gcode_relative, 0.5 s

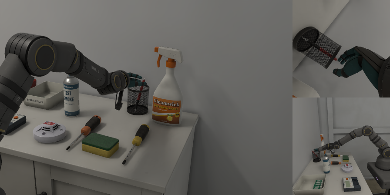R 718 -137 123, 74 -63 -24, 66 75 5, 26, tips 13 20 105, 18 59 105, 4 59 106. Camera -359 -497 517, 89 28 -37, 32 -95 5

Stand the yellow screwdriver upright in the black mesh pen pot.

G91 G1 X-36.3 Y4.5 Z9.7 A13.2 B-4.0 C-13.5 S50.8
M100 (thumb) -0.2 -12.4 0.0
M100 (index) 0.0 11.9 -0.3
M100 (middle) 0.0 12.5 0.0
